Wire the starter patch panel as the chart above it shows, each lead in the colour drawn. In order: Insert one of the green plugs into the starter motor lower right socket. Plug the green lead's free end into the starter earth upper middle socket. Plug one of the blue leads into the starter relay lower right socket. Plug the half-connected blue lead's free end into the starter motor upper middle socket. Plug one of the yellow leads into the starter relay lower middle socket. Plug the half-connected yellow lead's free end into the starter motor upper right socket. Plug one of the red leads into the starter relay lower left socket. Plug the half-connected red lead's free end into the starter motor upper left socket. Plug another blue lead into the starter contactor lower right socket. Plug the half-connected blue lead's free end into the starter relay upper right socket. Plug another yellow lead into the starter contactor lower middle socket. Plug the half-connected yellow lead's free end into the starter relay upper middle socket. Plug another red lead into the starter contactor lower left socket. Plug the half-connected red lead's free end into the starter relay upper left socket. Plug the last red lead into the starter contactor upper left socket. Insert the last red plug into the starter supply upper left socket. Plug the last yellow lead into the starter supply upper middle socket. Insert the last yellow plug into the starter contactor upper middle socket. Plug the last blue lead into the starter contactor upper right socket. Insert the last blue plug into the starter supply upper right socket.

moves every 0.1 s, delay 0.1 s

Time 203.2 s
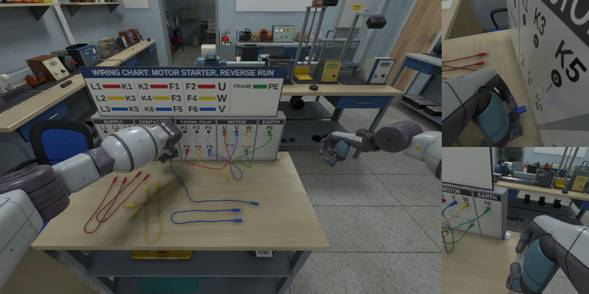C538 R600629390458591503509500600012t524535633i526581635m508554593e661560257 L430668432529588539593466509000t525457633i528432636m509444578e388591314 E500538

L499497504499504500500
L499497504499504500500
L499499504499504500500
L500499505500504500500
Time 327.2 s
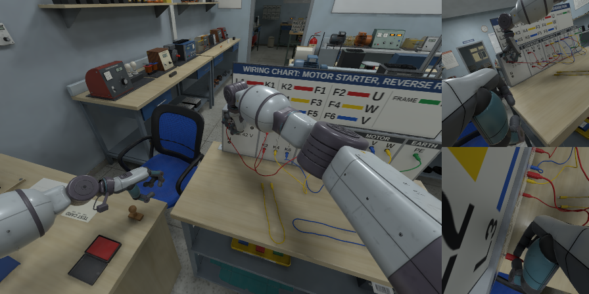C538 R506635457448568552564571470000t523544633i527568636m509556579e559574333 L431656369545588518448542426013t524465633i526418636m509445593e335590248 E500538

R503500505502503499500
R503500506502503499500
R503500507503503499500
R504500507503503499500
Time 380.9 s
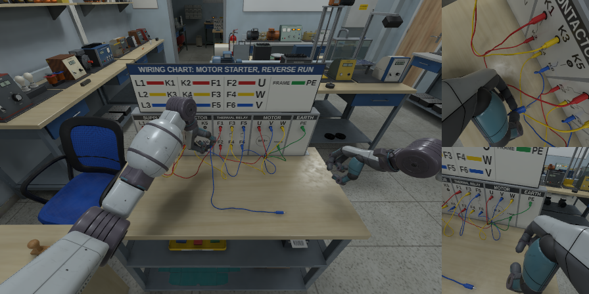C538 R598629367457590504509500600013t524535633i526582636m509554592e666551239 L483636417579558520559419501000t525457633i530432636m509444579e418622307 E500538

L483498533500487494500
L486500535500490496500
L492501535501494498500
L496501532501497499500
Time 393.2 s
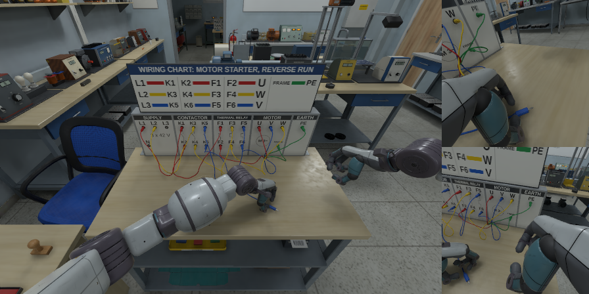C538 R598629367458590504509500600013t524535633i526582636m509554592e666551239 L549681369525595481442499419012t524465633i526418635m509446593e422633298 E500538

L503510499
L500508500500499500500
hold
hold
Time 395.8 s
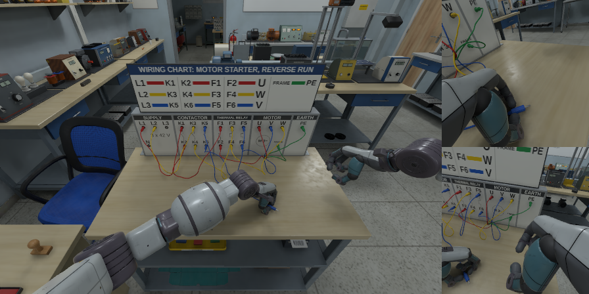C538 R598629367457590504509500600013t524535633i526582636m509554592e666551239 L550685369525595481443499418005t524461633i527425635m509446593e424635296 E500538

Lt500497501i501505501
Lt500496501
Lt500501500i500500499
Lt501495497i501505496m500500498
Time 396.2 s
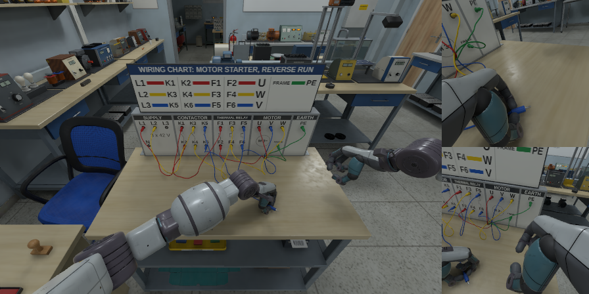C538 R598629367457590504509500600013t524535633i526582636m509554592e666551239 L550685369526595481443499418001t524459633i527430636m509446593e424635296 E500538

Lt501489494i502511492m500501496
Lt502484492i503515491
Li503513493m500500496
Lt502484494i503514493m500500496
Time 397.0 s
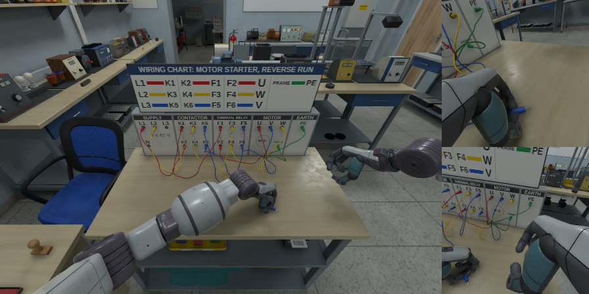C538 R598629367457590504509500600013t524535633i526582636m509554592e666551239 L550685369526595481443499418000t524457632i528431635m509446585e424635296 E500538

Lt502489495i502510494m500500496
Lt502488494i502512493m500499497
L499498500t503485493i503514492m500499498
L497491500i503515491m500498498
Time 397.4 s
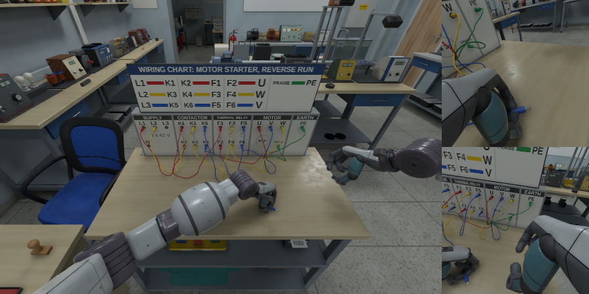C538 R598629367457590504509500600013t524535633i526582636m509554592e666551239 L550685369526595481443499418000t524457632i527431635m509445580e424635296 E500538

L492482500t503486493i503513492
L485474500500498500500t502490496i502510495
L478472499500496500500t501494498i499506497m500500499
L474471499500495500500t501494497
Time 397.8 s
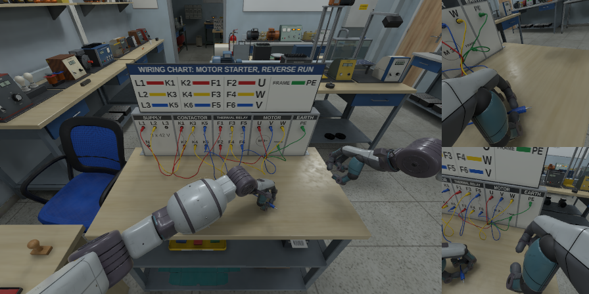C538 R597629367457590504509500600013t524535633i526582636m509554592e666551239 L545677369526595482445499416000t524457633i529432635m509444578e418634296 E500538

L471473500500493500500t502492496i500508496
L470475500500491500500t502490495i502509495m500500501
L469478502500488500500t502488494i502511494e476497493
L467480503500486500500t503486494i503512493
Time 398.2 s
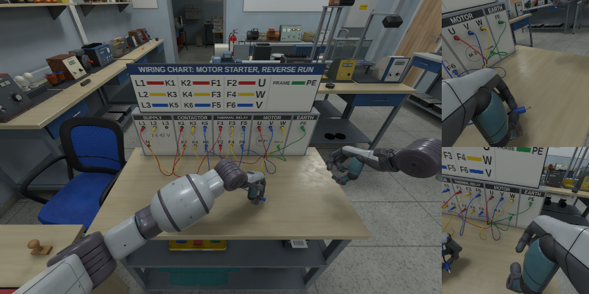C538 R598629367457590504509500600013t524535633i526582636m509554592e666551239 L535667369528595485453500412000t524457633i527432635m509444578e410633294 E500538

L466482504500485500500t503485493i503514492
L466485504500484500500t503484492i503515491
L465487506500483500500t502483491i501517490
L465488507500482500500t503483492
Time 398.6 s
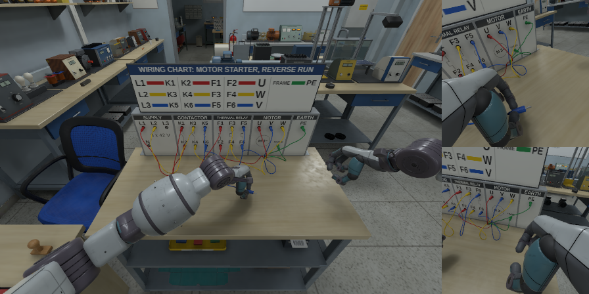C538 R598629367457590504509500600013t524535633i526582636m509554592e666551239 L519658371531595493477501403000t525457633i527432635m509444579e400634288 E500538

L465490507500482500500
L465490507500483500500e487501490
L465490508501483500500e487499492
L464490508501482500500
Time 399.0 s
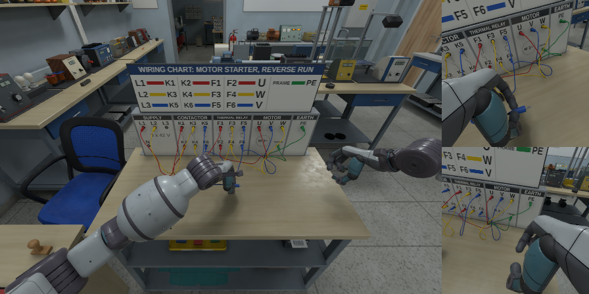C538 R598629367457590504509500600013t524535633i526582636m509554592e666551239 L504654374533595502502501400000t525457633i529432636m509444579e394634283 E500538

L465492507500482500500
L465490507500482501500
L466490507500482501500
L466491507500483501500e494499497
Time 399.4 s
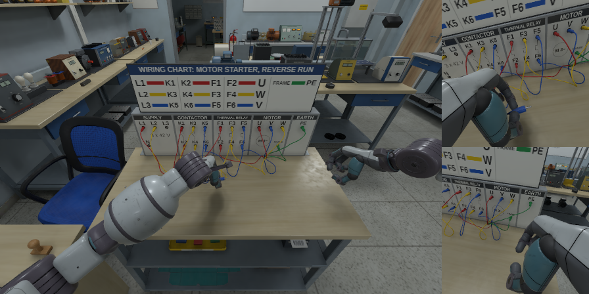C538 R598629367457590504509500600013t524535633i526582636m509554592e666551239 L489649378531594511529502404000t525457633i529432636m509444579e391635280 E500538

L465490507500483501500e494498498
L465490508501482501500e495498499
L466490507501482500500e497499499
L466491507500482500500e498499500
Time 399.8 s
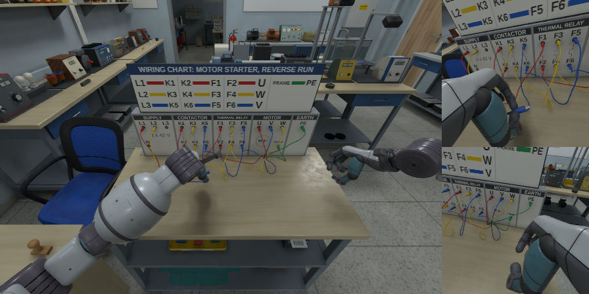C538 R598629367457590504509500600013t524535633i526582636m509554592e666551239 L474645381527594520552503415000t525457633i529432636m509444579e388635279 E500538

L465490508500482501500
L466490508500482501500
L466491509500482501500
L466491510500483501500e501496506
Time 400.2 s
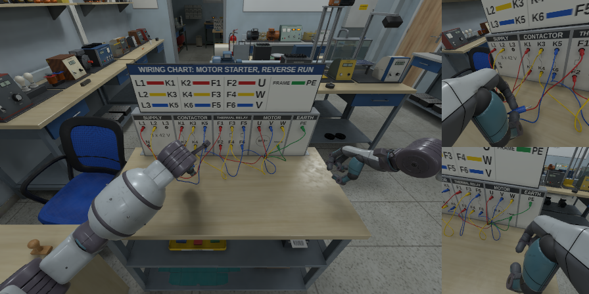C538 R598629367457590504509500600013t524535633i526582636m509554592e666551239 L459640385522594526572503431000t525457633i529432636m509444579e388634279 E500538

L466492511500483501500e501495508
L467493513500482501500e503495509
L468496515500482501500e506496510
L469496518500482501500e507495511
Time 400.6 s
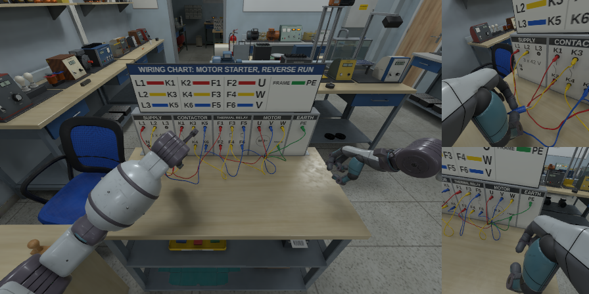C538 R598629367458590504509500600013t524535633i526582636m509554592e666551239 L444637390514594531587503451000t525457633i529432636m509444579e389632282 E500538

L471499520500482501500e510495514
L472499523500482501500e512494516
L476501526500482501500e516493519
L480500531501483501500e520490523
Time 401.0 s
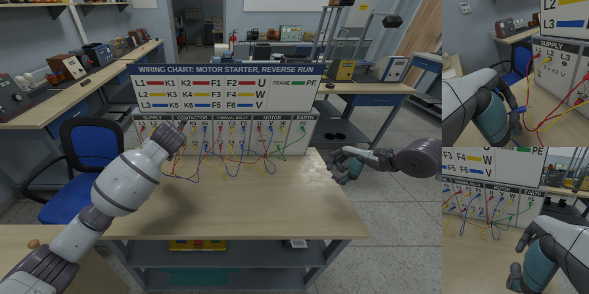C538 R598629367458590504509500600013t524535633i526582636m509554592e666551239 L431636399505594534597504476000t525457633i529432636m509444579e394630289 E500538

L486501534500484501500e523488526
L490501536500486501500e525486528
L494501537500488501500e527484529
L498501538501490501500e528482529
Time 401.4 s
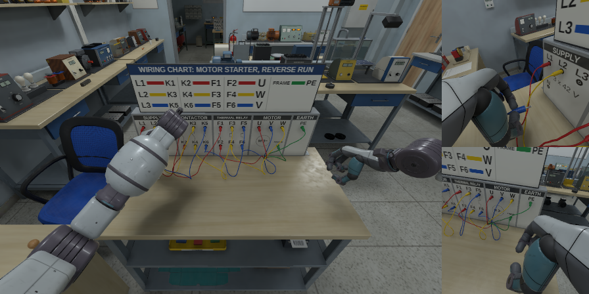C538 R598629367458590504509500600013t524535633i526582636m509554592e666551239 L425637413497594534600504498000t525457633i529432636m509444579e404624300 E500538

L501500539501492501500e528479528
L502500540501494501500e528477527
L501500538501496500500e525477525
L502500535
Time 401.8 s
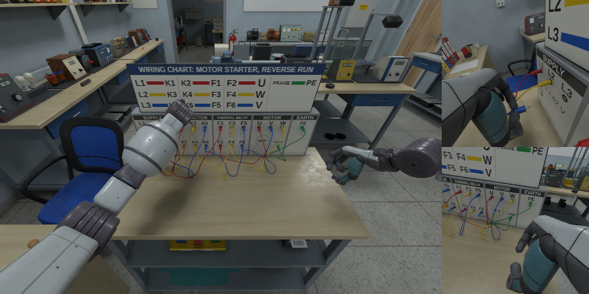C538 R597629367458590504509500600013t524535633i526582636m509554592e666551239 L424637429492594534599505509000t525457633i529432636m509444579e416615312 E500538

L502500528
L502499521
L501500512
L501500506
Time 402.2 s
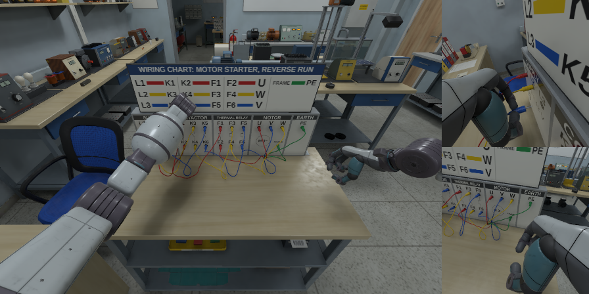C538 R597629367458590504509500600013t524535633i526582636m509554592e666551239 L424637439492594533599505510000t525457633i529432636m509444579e421609316 E500538

Lt503484492i502515491
Lt503488495i501511494m500500499
Lt502492496i500508496
hold
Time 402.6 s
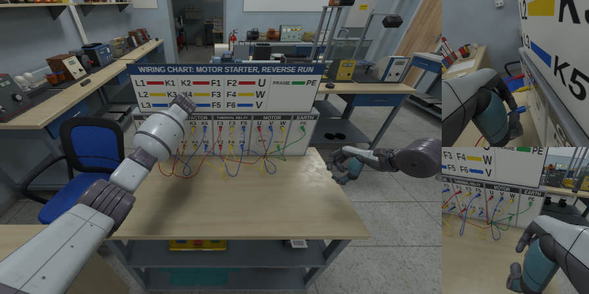C538 R598629367457590504509500600013t524535633i526582636m509554592e666551239 L424637441492594534599505510000t525457633i527432636m509444578e422608317 E500538

hold
R498500500
R489500502
R476500503
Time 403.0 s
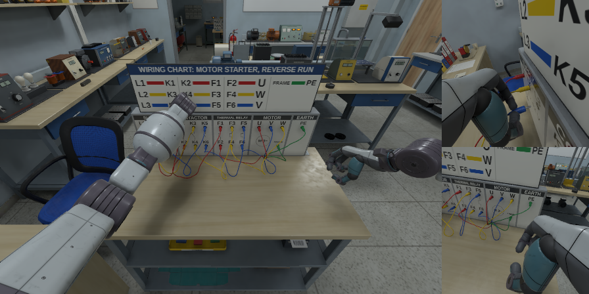C538 R597629367457590504509500600013t524535633i526582636m509554592e666551240 L424637441492594534599505510000t525457633i527432636m509444578e422608317 E500538

R459500506
R446500508
R439499509
R437500508e485500544
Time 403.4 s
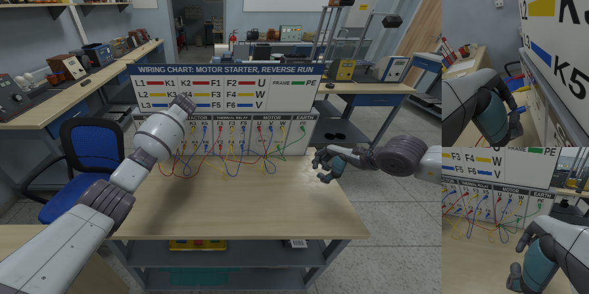C538 R579629370458590504509500600013t524535633i526582636m509554592e663552253 L424637441492594534599505510000t525457633i527432636m509444578e422608317 E500538

R436499508
R436499509
R436500508
R437500509e473505548
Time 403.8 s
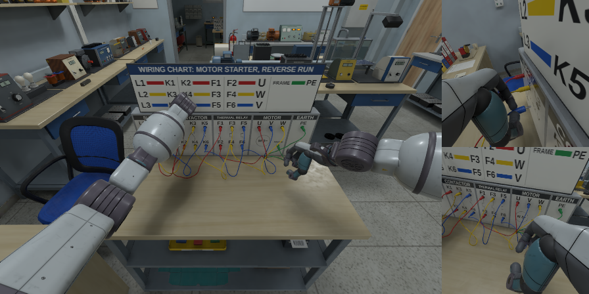C538 R552629374458591504509500600013t524535633i526582636m509554592e654553273 L424637441492594534599505510000t525457633i527432636m509444578e422608317 E500538

R443500508
R450499507
R462500505
R474500503
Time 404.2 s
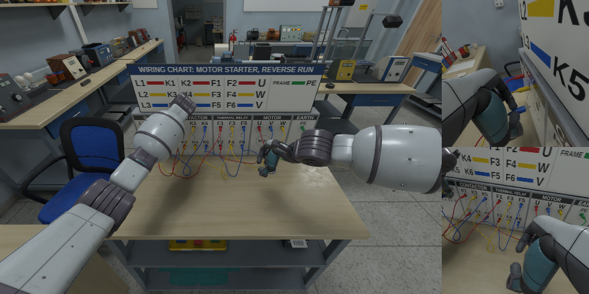C538 R529629377458591504509500600013t524535633i526582636m509554592e644556289 L424637441492594534599505510000t525457633i527432636m509444578e422608317 E500538

R488499502
R496500500
hold
hold
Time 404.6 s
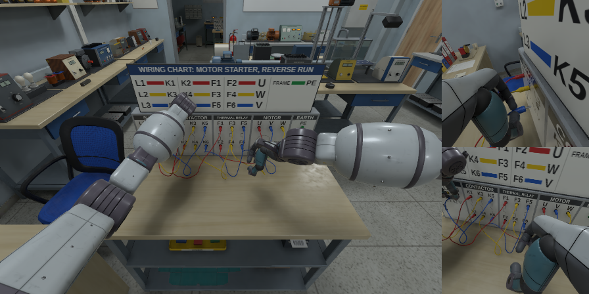C538 R524629378458591504509500600013t524535633i526582636m509554592e641557291 L424637441492594534599505510000t525457633i527432636m509444578e422608317 E500538

Li502509495m500500501
L500501502499500500500t502490496
L500501504499501500500
L500501505499502500500t501490496
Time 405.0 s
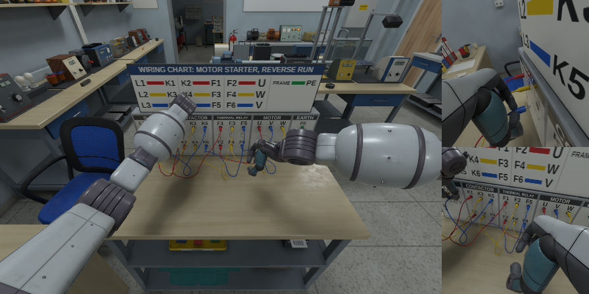C538 R524629378458591504509500600013t524535633i526582636m509554592e642557291 L424637442492594533599505509000t525457633i528432636m509444579e422607318 E500538

L500501505498502500500
L500500505498503500500
L500500505
L499501505499502500500
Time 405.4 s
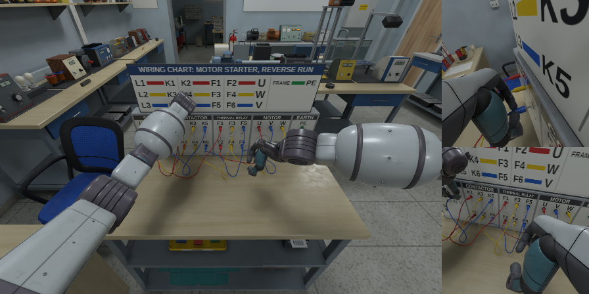C538 R524629378458591504509500600013t524535633i526582636m509554592e642557291 L424638444493595531600505506000t525457633i528432636m509444579e423606319 E500538

L500500505
L500499505
L500500506t503488494i502512493
L500501501t504486493i503514492
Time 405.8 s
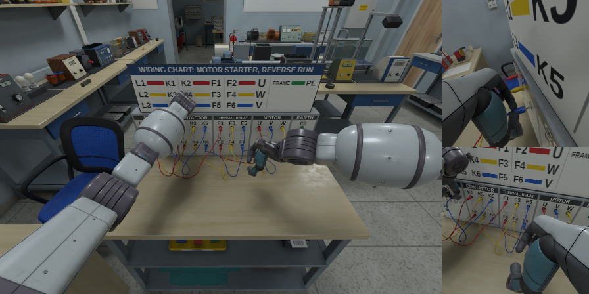C538 R524629378458591504509500600013t524535633i526582636m509554592e642557292 L424637445494595531600505504000t523457633i527431636m509444579e424604321 E500538

L501501500t504484492i503515491
hold
hold
hold
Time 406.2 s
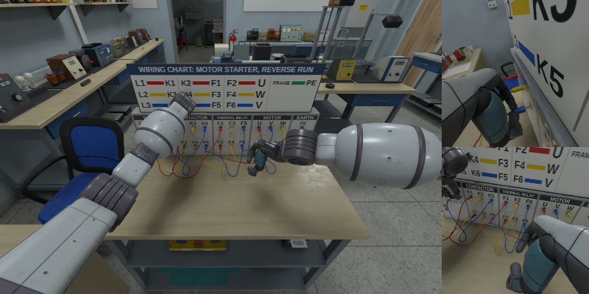C538 R524629378458591504509500600013t524535633i526582636m509554592e642557291 L424638445494595531600505504000t524457633i527432636m509444579e424605320 E500538

L500500501
Li503516490
Lt504482491i504518489
Lt504480489i504520487
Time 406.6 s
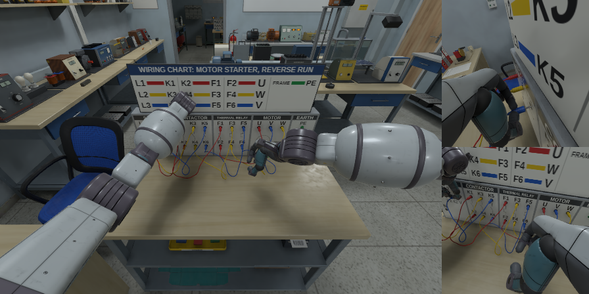C538 R524629378458591504509500600013t524535633i526582636m509554592e642557291 L424638445494595531600505504000t524456633i528432636m509444579e424605320 E500538

hold
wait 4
L500500500
L500500498500499500500
Li504519487
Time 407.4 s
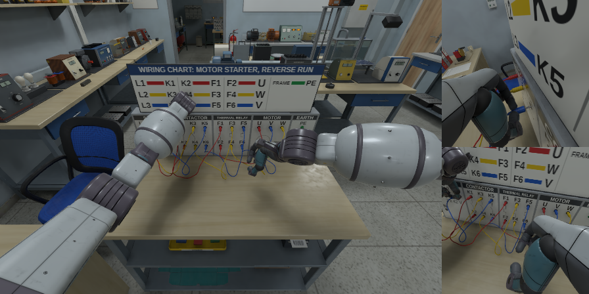C538 R524629378458591504509500600013t524535633i526582636m509554592e642557291 L425637444494595531600505504000t525456633i527432636m509444579e424605319 E500538

L499500501500499500500t503484492i503516491m500500499
L499500503500499500500t502488494i502512493m500500498
L500499504t502491496i501510495
L501500506t503489495i502511494m500500499
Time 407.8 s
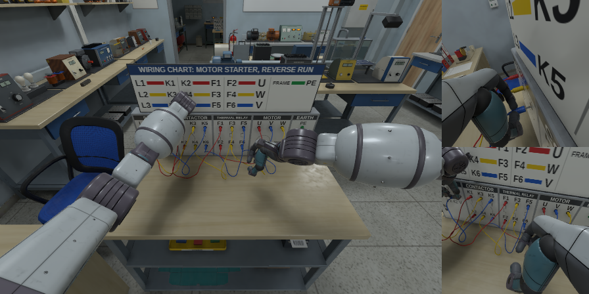C538 R524629378458591504509500600013t524535633i526582636m509554592e642557291 L424638445493595531600505506000t524457633i527432636m509444577e424604320 E500538

L501500507t504487494i503513493m500500501
L500501500t504484492i503515490
hold
Li500516490
